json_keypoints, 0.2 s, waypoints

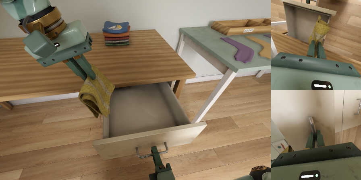R 385 -114 663, 98 0 -21, -21 0 -98, 10. L 518 70 963, 8 -27 -96, 1 96 -27, 10. Base. Head -10 45. Camera 254 -14 1155, 70 -12 -71, -17 -99 0
{"right": {"points": [267.3, -113.7, 688.4, 387.7, -113.6, 677.2, 381.4, -113.7, 648.2]}, "left": {"points": [508.8, 102.8, 1078.1, 518.6, 84.1, 959.1, 518.3, 55.7, 967.2]}, "base": [0.0, 0.0, 0.000], "head": [-0.172, 0.786]}

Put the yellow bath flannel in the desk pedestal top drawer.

{"right": {"points": [267.0, -113.1, 688.9, 386.3, -112.5, 673.0, 382.0, -112.4, 653.3]}, "left": {"points": [520.0, 68.5, 1068.5, 527.5, 47.7, 949.8, 527.4, 22.2, 957.2]}, "base": [0.1, 0.0, 0.000], "head": [-0.170, 0.785]}
